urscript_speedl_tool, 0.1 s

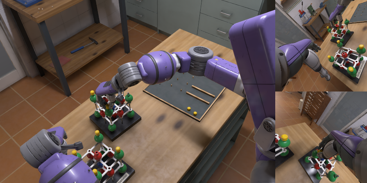R -165 777 659, -2 100 1, -92 -2 39, 10, tips 15 34 125, 24 59 125, 6 60 126, -10 43 55. L -271 702 410, 0 100 0, 30 0 -95, 96, tips 15 12 123, 21 -106 124, 4 -106 125, -13 -107 122. Base. Camera 978, -4 73 68, 100 6 0

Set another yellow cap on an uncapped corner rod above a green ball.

speedl(in_tool([0.000, 0.000, 0.000, 0.00, 0.00, 0.00]), a=5) # right
rq_move(220) # right
set_thumb([0.000, -0.010, 0.001]) # right
set_index([0.003, 0.020, 0.000]) # right
set_middle([-0.003, 0.011, 0.001]) # right
set_ring([0.000, 0.000, 0.000]) # right
speedl(in_tool([0.000, 0.000, 0.000, 0.00, 0.00, 0.00]), a=5) # left
rq_move(0) # left
set_thumb([0.000, 0.000, 0.000]) # left
set_index([0.000, 0.000, 0.000]) # left
set_middle([0.000, 0.000, 0.000]) # left
set_ring([0.000, 0.000, 0.000]) # left
set_base([0.000, 0.000, 0.00])
